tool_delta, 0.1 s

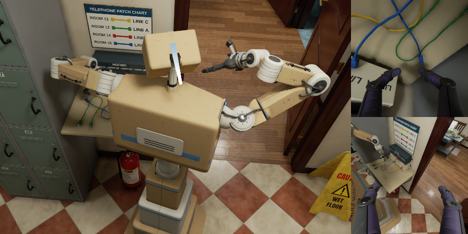R 213 796 1032, -45 60 66, 77 -12 63, 126, tips 0 -74 146, 0 74 147. L -444 1292 1347, -20 92 33, -84 0 -54, 36, tips 0 27 146, 0 -26 146. Base. Camera 1383, 3 74 67, 100 -4 0

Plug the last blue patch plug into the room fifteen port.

R500500500 L494534524491499479501t500501500i500500500 B500500500
